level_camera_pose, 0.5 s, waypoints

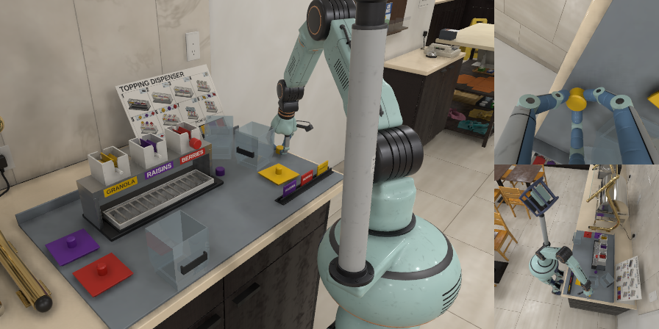R 133 665 1332, -6 97 22, -69 11 -71, 25, tips 0 -20 145, 18 10 146, -18 11 146. Base. Camera 698, 1 49 87, 100 -1 0
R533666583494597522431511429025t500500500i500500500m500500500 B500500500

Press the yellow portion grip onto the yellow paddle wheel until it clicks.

R530638580488594533432517428010t500527484i466481473m533480473
